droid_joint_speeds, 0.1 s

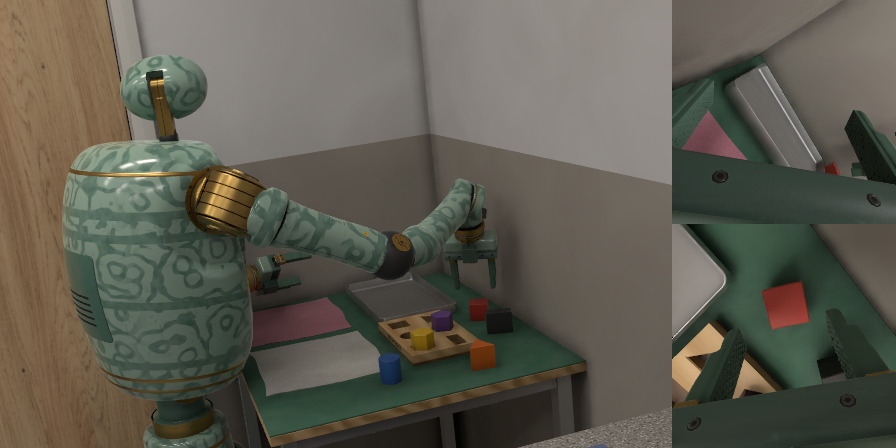R joints 64 18 -37 60 81 -108 14, 645 -202 90, 18 17 -97, 67 -75 -1, 67. L joints -19 5 -2 123 29 -11 27, 450 221 104, 99 -14 -5, -6 -70 71, 110. Torso joints 323. Base. Camera -538 -1502 656, 53 82 -22, 82 -56 -12

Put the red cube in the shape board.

[0.01, -0.01, 0.00, -0.02, -0.01, 0.01, -0.01, 0.39, 0.01, 0.01, 0.00, -0.01, 0.01, 0.00, 0.00, 0.00, 0.000, 0.000, 0.000, 0.00]
